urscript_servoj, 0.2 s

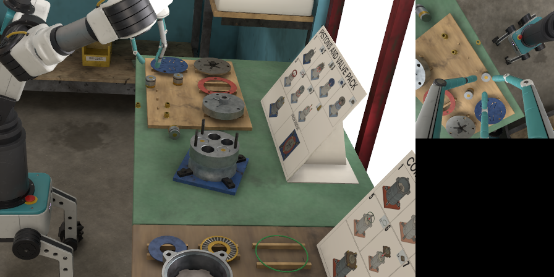R joints 148 32 -103 108 -58 89 135, 480 -39 103, 0 -1 -100, -44 90 -1, 43, tips 0 -28 200, 24 14 200, -24 14 200. Torso joints 121. Base. Camera 353 -1747 908, 16 83 -53, 99 -13 9
servoj([2.5773, 0.5659, -1.8053, 1.8774, -1.0157, 1.5563, 2.3545])
rq_move(192)
set_thumb([0.000, -0.028, 0.200])
set_index([0.024, 0.014, 0.200])
set_middle([-0.024, 0.014, 0.200])
set_torso([0.121])
set_base([0.000, 0.000, 0.0000])

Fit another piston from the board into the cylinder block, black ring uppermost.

servoj([2.5426, 0.5640, -1.8181, 1.9101, -1.0467, 1.5096, 2.3750])
set_middle([-0.025, 0.014, 0.200])
set_base([0.000, 0.000, 0.0004])
